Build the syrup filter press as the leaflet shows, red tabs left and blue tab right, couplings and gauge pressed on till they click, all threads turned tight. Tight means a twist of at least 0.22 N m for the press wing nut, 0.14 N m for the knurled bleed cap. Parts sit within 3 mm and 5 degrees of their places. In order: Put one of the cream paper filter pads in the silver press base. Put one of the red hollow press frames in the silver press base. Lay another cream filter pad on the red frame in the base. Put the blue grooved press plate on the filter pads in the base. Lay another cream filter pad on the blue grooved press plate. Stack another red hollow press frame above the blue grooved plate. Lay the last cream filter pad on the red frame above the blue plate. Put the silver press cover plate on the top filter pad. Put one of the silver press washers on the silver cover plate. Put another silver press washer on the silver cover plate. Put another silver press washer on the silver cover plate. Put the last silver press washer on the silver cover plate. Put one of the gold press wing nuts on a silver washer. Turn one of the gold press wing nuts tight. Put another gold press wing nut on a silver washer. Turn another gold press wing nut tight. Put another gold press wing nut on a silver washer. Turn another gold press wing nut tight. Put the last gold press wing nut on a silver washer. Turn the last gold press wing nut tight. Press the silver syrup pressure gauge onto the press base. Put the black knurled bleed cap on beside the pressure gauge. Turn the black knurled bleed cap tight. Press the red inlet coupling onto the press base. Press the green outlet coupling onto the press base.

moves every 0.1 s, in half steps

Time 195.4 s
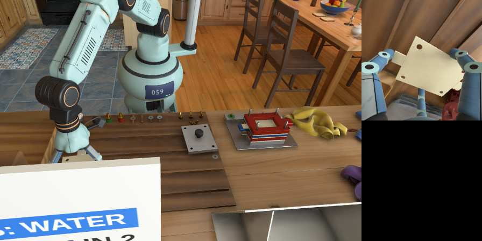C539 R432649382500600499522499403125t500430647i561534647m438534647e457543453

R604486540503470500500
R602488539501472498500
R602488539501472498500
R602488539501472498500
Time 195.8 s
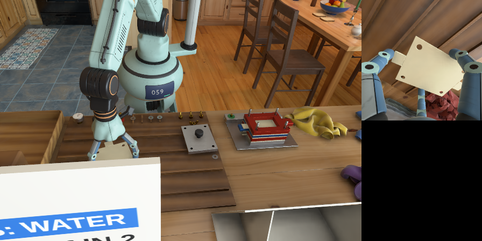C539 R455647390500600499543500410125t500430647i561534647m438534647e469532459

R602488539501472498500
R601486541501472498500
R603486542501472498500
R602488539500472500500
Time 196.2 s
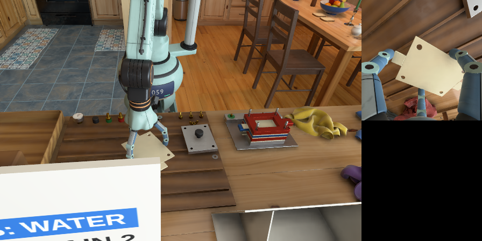C539 R477644399500600499561500421125t500430647i561534647m438534647e479525466

R602488539502472501500
R601488538503472500500
R602488539501470498500
R601488541501472498500
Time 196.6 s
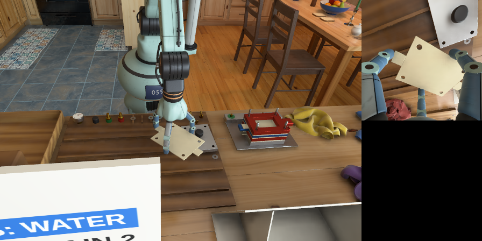C539 R500641408499600500577500437125t500430647i561534647m438534647e489520472

R601488541501472498500
R602488539501472498500
R601488538501472498500
R602488539501472498500
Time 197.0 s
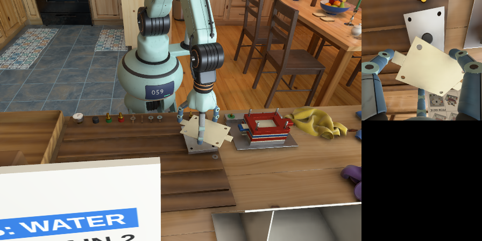C539 R523639416499600500589501455125t500430647i561534647m438534647e498519477

R602490539501472498500
R604492540501470498500
R602494539501470498500
R602496539500472497500i496497501m506498501
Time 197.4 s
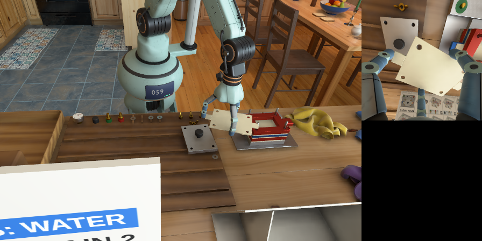C539 R545637425499600500597501475125t500430647i561534647m438534647e507519480

R601500541498472499500
R602500539500472500500
R602500539501472498500
R595502536501474498500
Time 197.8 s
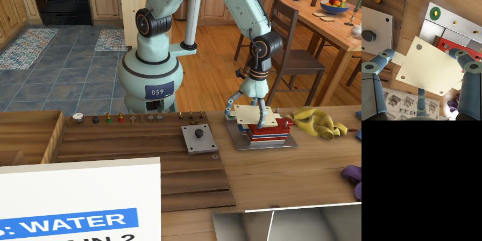C539 R568637434499600500600501496124t500430647i561534647m439534647e518523483

R583504532501476498500
R558512522501484498500
R532518513500490497500
R514514505
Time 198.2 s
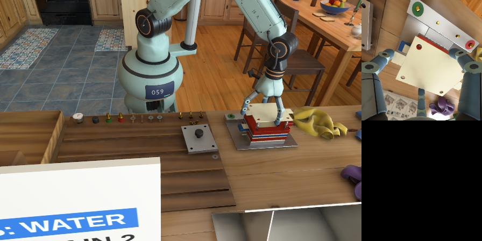C539 R581639439500600500600500510124t500430647i561534647m439534647e525528484

hold
hold
R500500500i494499501m505497501
hold
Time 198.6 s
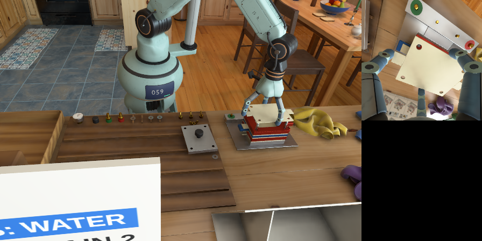C539 R582640439500600500600500510124t500430647i561534647m439534647e525528484

R500506500
R498510499500502500500
R498510499
R500510500
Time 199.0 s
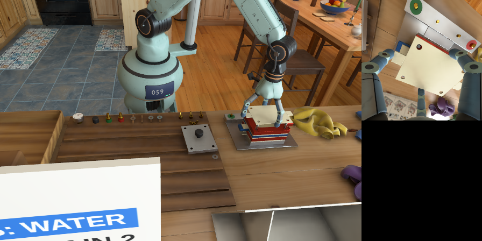C539 R582642439500600500600500509124t500430647i561534647m438534647e526529483

R500512500
R500512500
R500508500
hold
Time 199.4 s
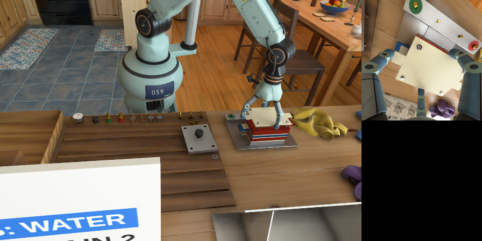C539 R582644439500600500600500509124t500430647i561534647m438534647e527530483

hold
R500516500
R500532500
R500532500t500502500i495497501m506498501
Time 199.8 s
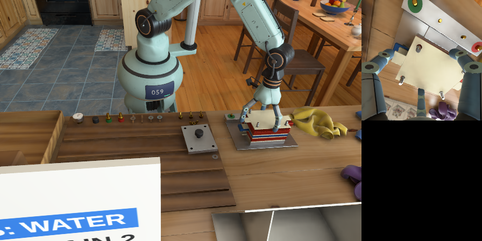C539 R582648439500600500600500509124t500430647i561534647m438534647e528531482

R500522500
R500512500
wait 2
Ri496499501m504499501
R500502500t500501500i499500500m501500500
Rt500499500i501501500m499501500
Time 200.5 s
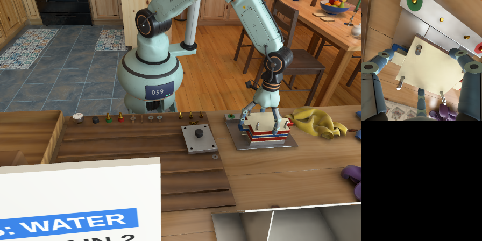C539 R582650439500600500600500509125t500430647i561534646m438534646e529533481

Rt500496500i503502500m497502500
Rt500494500i504502500m496502500
Rt500493500i506504500m494504500
Rm496503500
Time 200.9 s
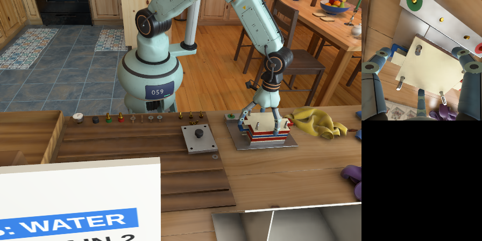C539 R582650439500600500600500509139t500422647i567538646m432538646e529533481

hold
Ri500501500
hold
R500496500
R500482500
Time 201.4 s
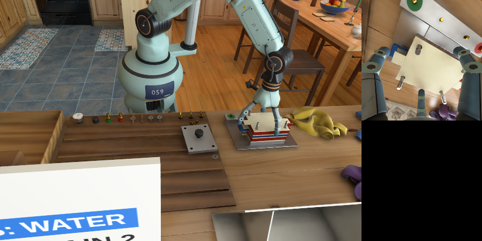C539 R582650439500600500600500509142t500421647i568539646m431539646e528533481

R500466500
R500452500
R500444500
R500454500
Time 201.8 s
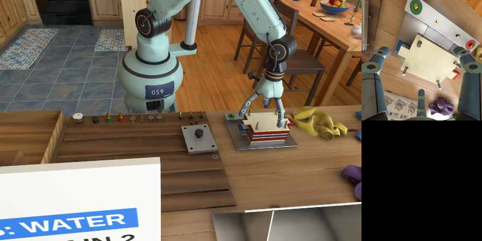C539 R582639439501600500600499509142t500421647i568539646m431539646e525528484

R500468500
R500484500
hold
hold
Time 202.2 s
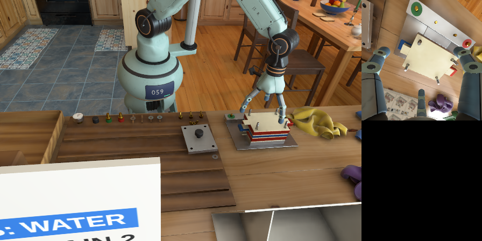C539 R582636439500600500600500509142t500421647i568539646m431539646e524526485

R476500495502504501500t500506500i494497500m506497500
R445500490500510500500t500512500i489494500m511494500
R413498484500518500500t500511500i489494500m511494500
R392500482500524500500t500508500i490494500m510495500
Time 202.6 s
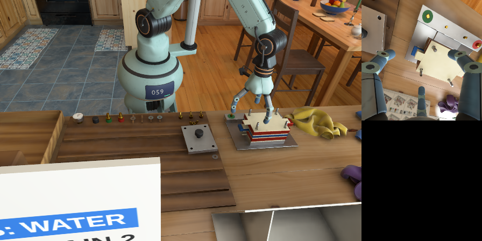C539 R568636436500600500600500499118t500433647i557533647m442533647e518522485

R382508479500526500500t500505500i490494500m511494500
R380516478500526503500t500504499i489494500m511494500
R380528478500526503500t500505499i490494500m510494500
R385538479499524502500t500507500i489494500m510494500
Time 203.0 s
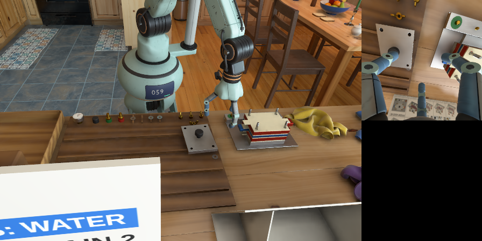C539 R542641432501600500598500480095t500439646i545526647m454526647e507517483

R395538481499522502500t500509500i490494500m511494500
R413534484500520500500t500510500i490494500m510494500
R435526488502514501500t500509500i490494500m510494500
R457516491500508503500t500509500i496498500m504498500
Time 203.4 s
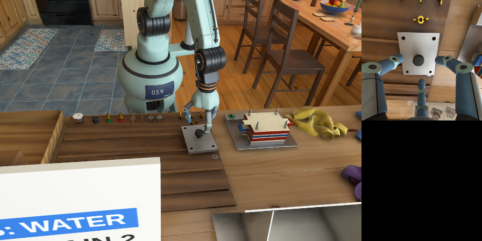C539 R524647429501600501595500467069t500451647i533519647m466519647e500518479

R478508496499504502500t500512500i496498500m504498500
Rt500512500i497498500m504498500
Rt500504500i499499500m501499500
Rt500508498i486492496m514492496
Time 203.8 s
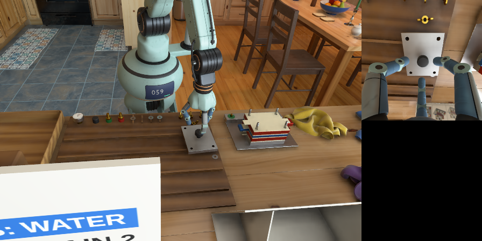C539 R523648428500600500594500466057t500461647i531518647m469518647e499518478

Rt500504500i498499500m502499500
Rt500512498i487493496m513493496
Rt500501501i505503502m495503502
hold
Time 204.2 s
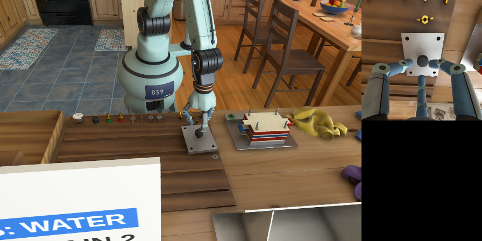C539 R523648428500600500594500466042t500469646i524514645m476514645e499518478

Rt500496501
hold
hold
hold
R503516500
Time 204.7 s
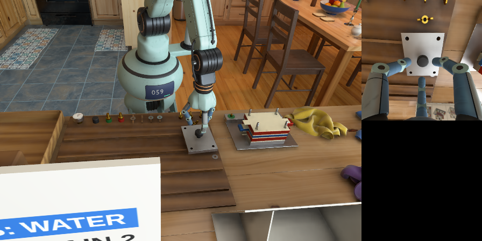C539 R523648428500600500594500466051t500466646i529517647m471517647e499518478

R504530498
R504536498
R503536500
R502530501
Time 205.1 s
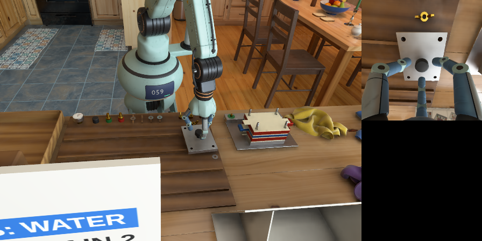C539 R523655428500600500594500466051t500466646i529517647m471517647e502522474

R500522500
R499514502
hold
R500500500
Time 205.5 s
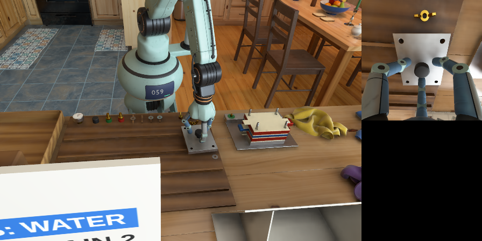C539 R523658428500600500594500466051t500466646i529517647m471517647e502524472

hold
Rt500506500i494497500m506497500
Rt500512500i489494500m511494500
Rt500512500i489494500m511493500
Rt500512500i489493499m511493499
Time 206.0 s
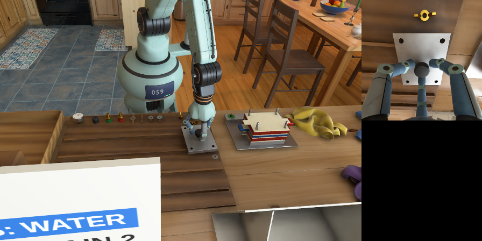C539 R523658428500600500594500466032t500476647i521512647m479512647e502524472

Rt500511500i490494499m510494499
Rt500509495i487492493m512493493
Rt500519488i475485483m524486483
Rt500528481i464479470m535480471
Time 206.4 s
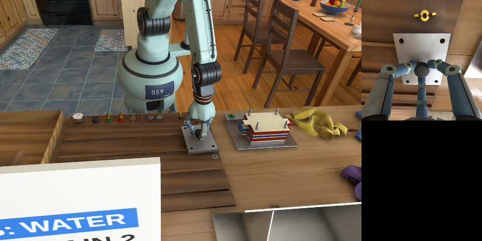C539 R523658428500600500594500466026t500479647i518511647m482510647e502524472

Rt500529482i464479470m536480471
Rm535481472
hold
Ri465479471
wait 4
R500496500
hold
hold
R500476500
R503450500
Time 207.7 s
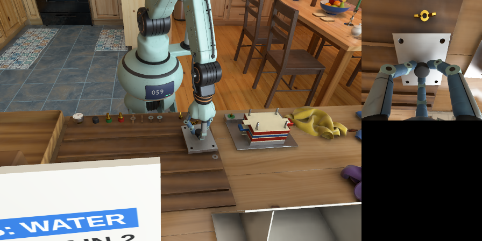C539 R524657428500600500594500466025t500480646i518511647m482510646e502523473

R513426502500492500500
R526408504500482500500
R541410508500472500500
R550424509500466500500
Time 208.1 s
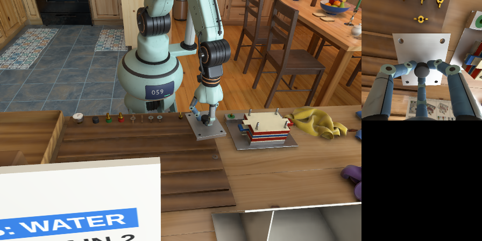C539 R529639429500600500598500478025t500480646i518511647m482510646e500515483

R555444510500464500500
R556456508500464500500
R555474510500464500500
R556484511500462500500
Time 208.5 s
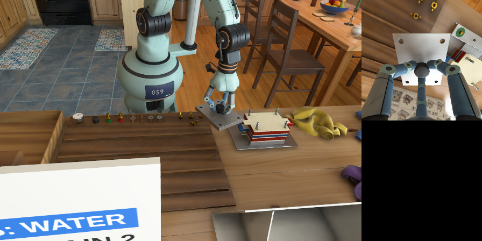C539 R541630431500600499600500505025t500480646i518511647m482510646e502513487

R555492510500462500500
R555494510501464498500
R553496511501464498500
R555496510500464500500
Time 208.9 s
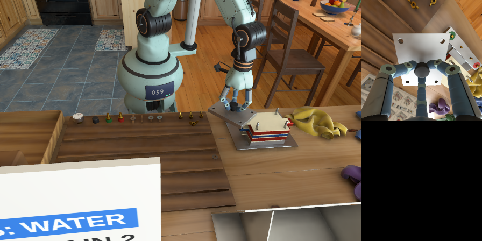C539 R553630433500600500594500533025t500480646i518511647m482510646e508515487

R555496510500464500500
R553496511501464498500
R555498510500464497500
R555496510498464499500
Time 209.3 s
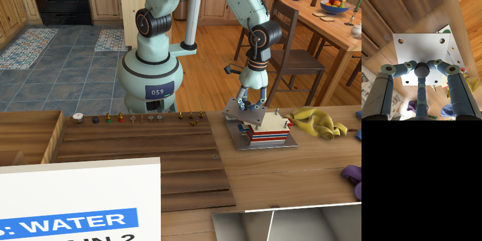C539 R565630435500600500582500558025t500480646i518511647m482510646e514519486

R553496511500464500500
R555496510501464498500
R553498508501464498500
R555496510498464499500
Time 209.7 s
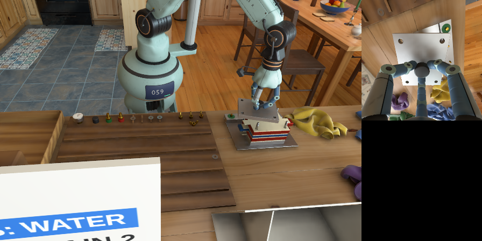C539 R577630437500600501563500578025t500480646i518511647m482510646e520523486

R553498511498466499500
R549502511500468500500
R537510507500474500500
R522516504501484498500i465478470
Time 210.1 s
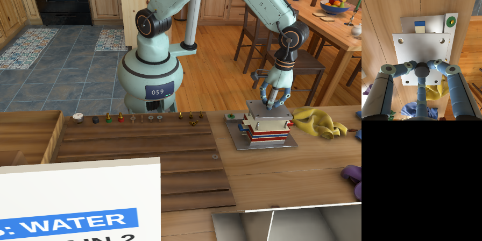C539 R588631439499600500542500591025t500480646i518511647m482510646e527528486

R509510501
hold
R500494500498500499500
hold
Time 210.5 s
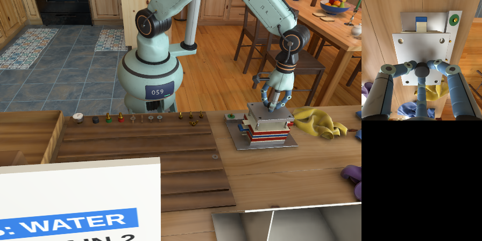C539 R589633439500600500540500592025t500480646i518510647m482510646e528529485

R499496502
R497500500
R499504502500502500500
R500506500
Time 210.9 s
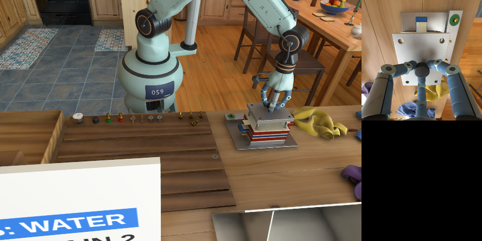C539 R589634440500600500540500592025t500480646i518510647m482510646e528529485

R500506500
R500510500
R499512502
hold
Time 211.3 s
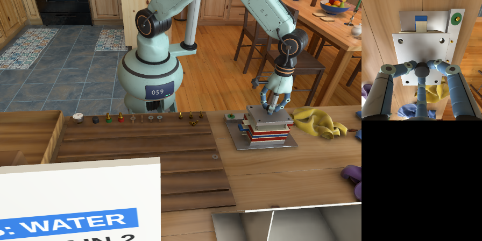C539 R589636440500600500540500591025t500480646i518510647m482510646e528530484

hold
R498496499
Rm535482473
hold
hold
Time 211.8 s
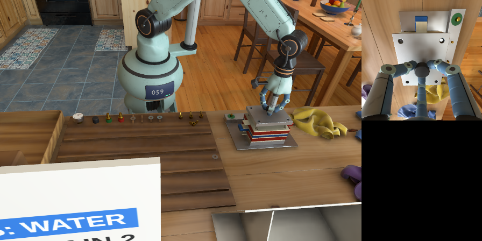C539 R589637439500600500540500591025t500480646i518510647m483510646e528530484

hold
R499498502
hold
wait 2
R500510500
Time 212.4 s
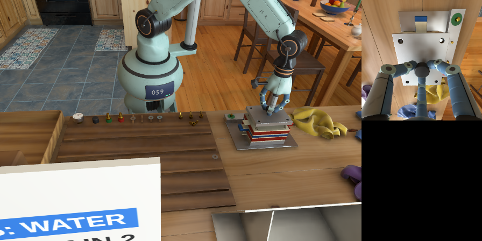C539 R589637440500600500540500591025t500480646i518510647m483510646e528530484

R500524500
R500526500
R500516500
R499506502
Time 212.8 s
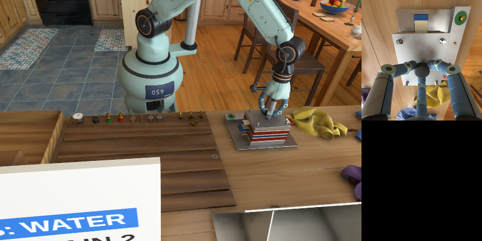C539 R589642440500600500540500592025t500480646i518510647m483510646e530532483

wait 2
R500500500t500522488i472482479m528485481
Rt500508497i489493495m510494496
Rt500499500i501500500m499500500
Rt500497500i502501500m497502500
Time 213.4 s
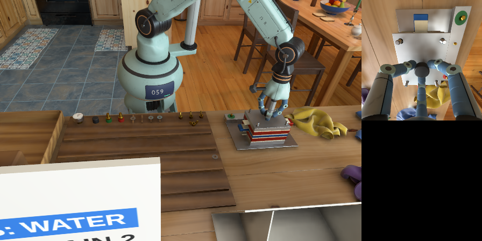C539 R589642440500600500540500591029t500478646i519511647m481511647e530533483

Rt500495500i504502500m496503500
Rt500487500i511507500m489507500
Rt500489500i511506499m490506500
Rt500494500i507504500m493504500
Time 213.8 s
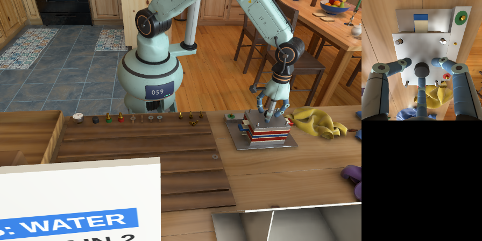C539 R589643440500600500540500592051t500466646i529517646m472517647e530533483

Ri502501500m498501500
hold
R500496500
R500478500
R500460500
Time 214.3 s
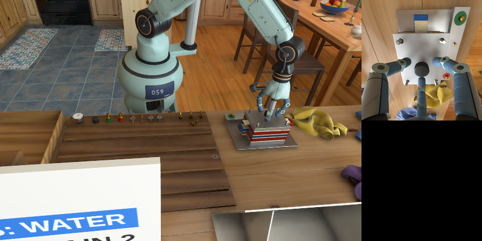C539 R589641440500600500540500591052t500466646i530517647m471517647e529532484

R500456500
R500462500
R500480500
R500494500
